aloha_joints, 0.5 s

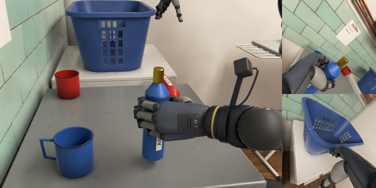R joints 107 6 -96 83 -109 80 -100, 587 72 241, 0 0 -100, 100 0 0, 96, tips 15 -12 123, 21 106 124, 4 106 125, -13 107 122, -28 104 102. L joints -23 28 87 87 102 -76 19, 243 674 164, 83 -52 -17, -53 -85 0, 44, tips 13 -15 124, 21 -73 125, 4 -75 125, -13 -76 122, -28 -72 109. Torso joints 697. Camera -52 1119 413, 55 -73 -40, -80 -60 1
[-0.401, 0.493, 1.511, 1.513, 1.777, -1.318, 0.324, 0.46, 0.013, -0.015, 0.124, 0.021, -0.073, 0.125, 0.004, -0.075, 0.125, -0.013, -0.076, 0.122, -0.028, -0.072, 0.109, 1.870, 0.104, -1.683, 1.445, -1.899, 1.389, -1.750, 1.00, 0.015, -0.012, 0.123, 0.021, 0.106, 0.124, 0.004, 0.106, 0.125, -0.013, 0.107, 0.122, -0.028, 0.104, 0.102, 0.697]

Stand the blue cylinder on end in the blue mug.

[-0.308, 0.688, 1.433, 1.412, 1.708, -1.096, 0.501, 0.31, 0.016, -0.049, 0.115, 0.020, -0.056, 0.121, 0.004, -0.065, 0.122, -0.012, -0.071, 0.121, -0.028, -0.071, 0.109, 1.870, 0.108, -1.683, 1.451, -1.901, 1.388, -1.748, 1.00, 0.015, -0.012, 0.123, 0.021, 0.106, 0.124, 0.004, 0.106, 0.125, -0.013, 0.107, 0.122, -0.028, 0.104, 0.102, 0.698]
